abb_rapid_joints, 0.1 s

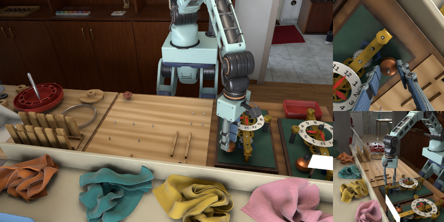R joints -23 52 -1 70 1 58 -40, 604 235 69, 0 0 -100, 88 -48 0, 40. Torso joints 313. Base. Camera 1243 196 681, -77 -20 -61, -21 98 -6
MoveAbsJ [-22.8,51.6,-1.1,70.1,1.1,58.1,-39.6], vmax, fine, tool0;
g_MoveTo 40.3;
Set_torso [312.5];
Set_base [0.0,0.0,0.0];

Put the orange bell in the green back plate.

MoveAbsJ [-22.8,52.2,-1.0,70.0,1.1,57.6,-39.6], vmax, fine, tool0;
g_MoveTo 35.6;
Set_base [0.1,-0.1,0.0];
